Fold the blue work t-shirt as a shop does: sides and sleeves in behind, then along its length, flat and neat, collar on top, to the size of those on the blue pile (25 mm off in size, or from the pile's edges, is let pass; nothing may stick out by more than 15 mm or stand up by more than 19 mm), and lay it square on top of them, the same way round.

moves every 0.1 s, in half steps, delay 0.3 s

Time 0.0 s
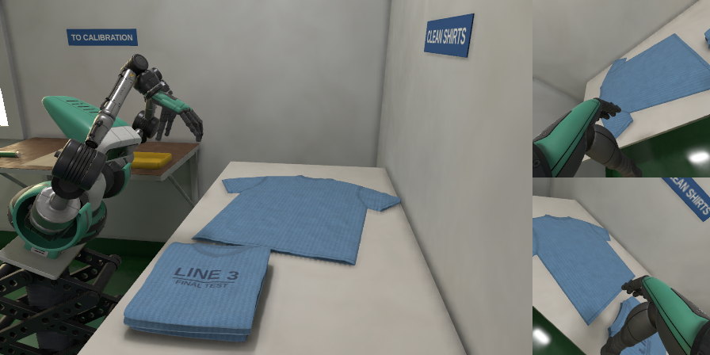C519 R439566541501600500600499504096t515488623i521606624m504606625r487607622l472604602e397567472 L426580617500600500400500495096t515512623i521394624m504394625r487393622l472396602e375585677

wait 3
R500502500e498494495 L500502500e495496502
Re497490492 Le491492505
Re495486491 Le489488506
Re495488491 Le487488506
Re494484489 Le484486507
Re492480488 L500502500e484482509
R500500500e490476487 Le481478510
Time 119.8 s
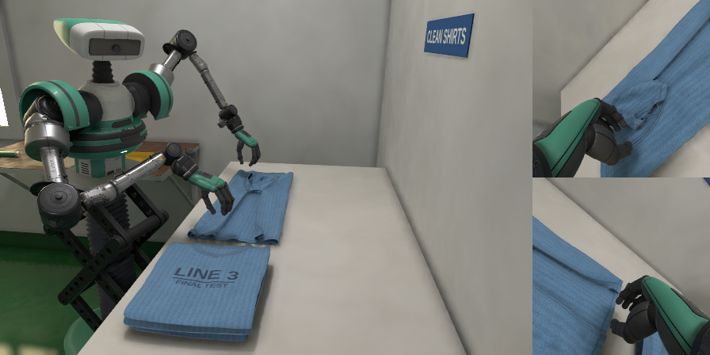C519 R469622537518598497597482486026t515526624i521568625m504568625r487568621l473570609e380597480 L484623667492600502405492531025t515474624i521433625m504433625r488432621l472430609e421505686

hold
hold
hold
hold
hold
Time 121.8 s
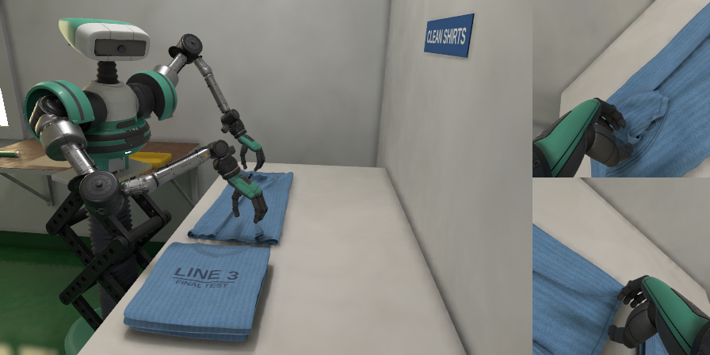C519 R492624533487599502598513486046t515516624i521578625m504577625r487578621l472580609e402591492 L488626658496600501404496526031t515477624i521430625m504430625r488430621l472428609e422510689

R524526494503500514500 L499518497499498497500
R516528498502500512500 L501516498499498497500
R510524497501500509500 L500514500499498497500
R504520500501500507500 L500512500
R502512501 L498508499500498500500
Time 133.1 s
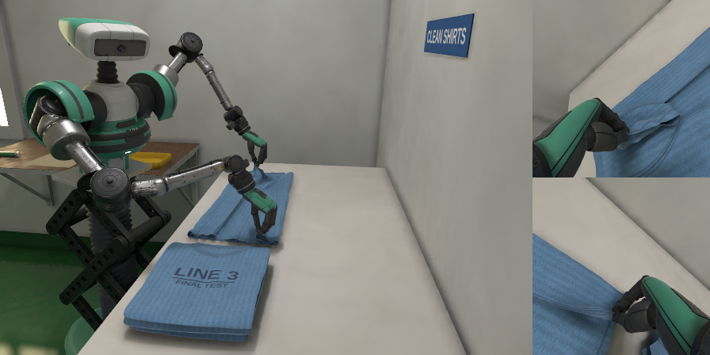C519 R501632530492600501599508486000t515538625i522549625m508548626r487547622l472549609e404591494 L496618656500600500402500520000t514456625i521448626m501450625r488453621l472451609e425504683

R503488497499500491500 L551466497
R505488498499500491500 L549470496500496500500
R504490500499500491500 L546472497
R504492500499500491500 L543476496
R504494500499500493500 L536482497501498498500e514500480
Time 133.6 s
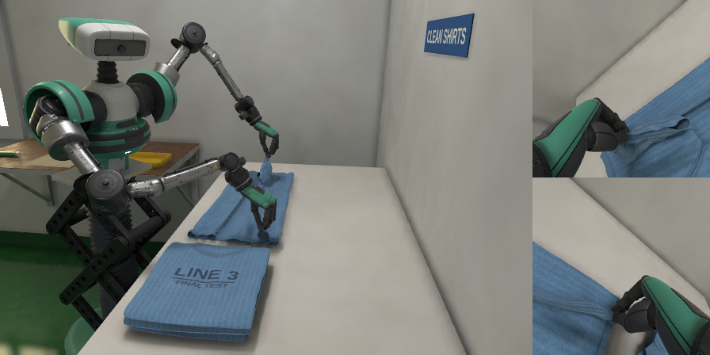C519 R502629529501600500599499486000t515538625i522549625m508548626r487547622l472549609e402592493 L509608655500600500401500517000t514456625i521448626m501450625r488453621l472451609e432496669

R503494499498500495500 L529486499e508504497
R503494499498500495500 L526486500e506506500
R503494499500500496500 L524486499500496500500e508504497
R503498499 L518492499e508504497
R503498499501500498500 L513494501e504502500
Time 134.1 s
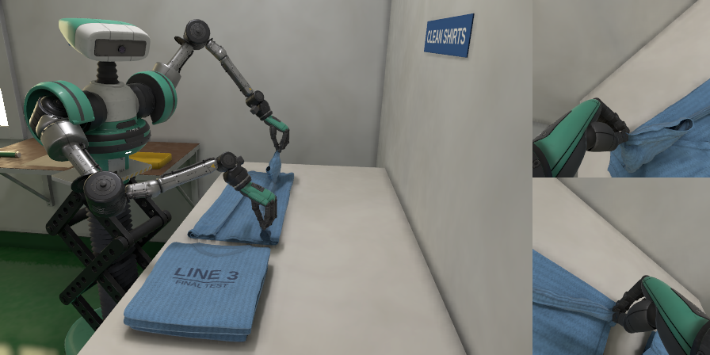C519 R503628529507600499599493486000t515538625i522549625m508548626r487547622l472549609e401592492 L519603654501600500401501516000t514456625i521448626m501450625r488453621l472451609e436495663

hold
hold
hold
hold
hold
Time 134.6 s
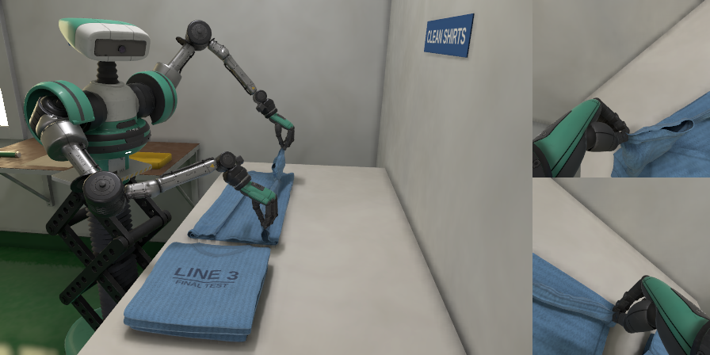C519 R504627529509600499599491486000t515538625i522549625m508548626r487547622l472549609e401592492 L522601654500600500401500514000t514456625i521448626m501450625r488453621l472451609e437496663

hold
hold
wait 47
R502498501 L510496497
R504496500 L519492497499500502500
R507494499499500502500 L529490497500500504500
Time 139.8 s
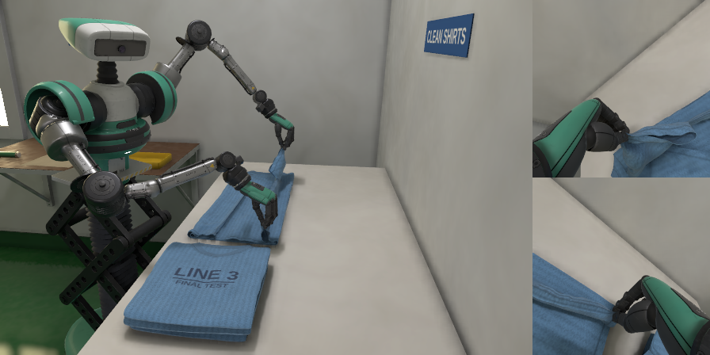C519 R504627529509600499599491486000t515538625i522549625m508548626r487547622l472549609e401592492 L522601654501600500401501514000t514456625i521448626m501450625r488453621l472451609e437496663

R510494497 L536488497
R512494498501500503500 L541486495501500503500
R512494498501502503500 L543486496501500503500
R512492498 L543486496500500504500e525516493
R512492498499500502500 L538488496
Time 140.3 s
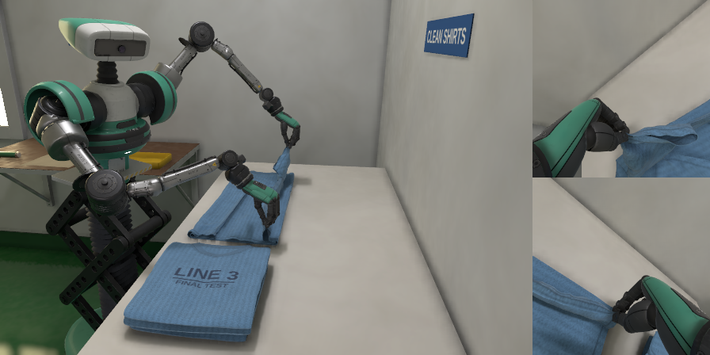C519 R506626529508600499599492486000t515538625i522549625m508548626r487547622l472549609e403591493 L530599653498600500401498514000t514456625i521448626m501450625r488453621l472451609e442498660

R509492499499500502500 L531490497
R506496500 L524492499500500500500
R503498499499500502500 L513494499
hold
L500498500500500500500
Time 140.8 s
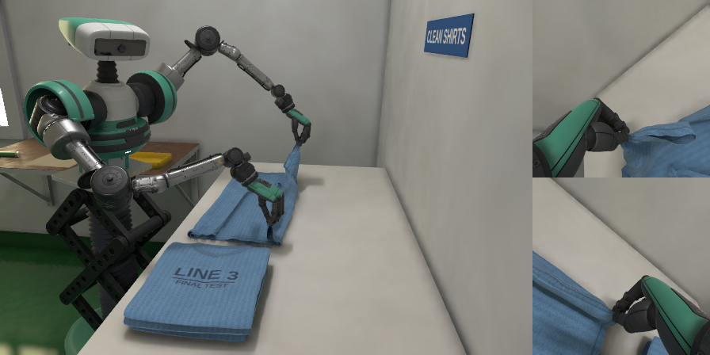C519 R509625529506600499599494485000t515538625i522549625m508548626r487547622l472549609e405589495 L539596652495600500401495514000t514456625i521448626m501450625r488453621l472451609e447501658

hold
hold
hold
hold
hold
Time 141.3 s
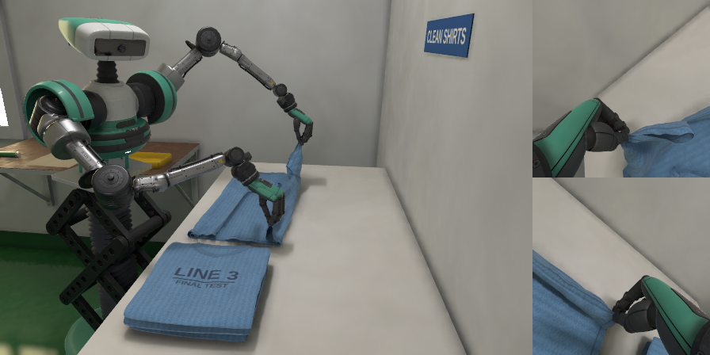C519 R509625528505600498599495485000t515538625i522549625m508548626r487547622l472549609e406589495 L540596652495600500401495515000t514456625i521448626m501450625r488453621l472451609e447502658

hold
hold
hold
hold
hold
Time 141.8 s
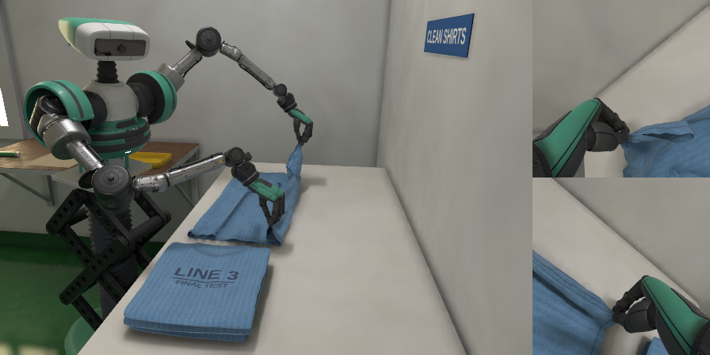C519 R509625528505600498599495485000t515538625i522549625m508548626r487547622l472549609e406589495 L540596652495600500401495515000t514456625i521448626m501450625r488453621l472451609e447502658

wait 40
R497500501501500498500 L489500500
R493500501501500496500 L480502503501498498500
R488500502500500496500 L471502503500498496500
R488500502499500493500 L466504504500498494500
R486500503499500493500 L463506507500498494500e474486517
R486502503499500493500 L460508508500496494500e470488520
R486504503499500493500 L456512508499496493500
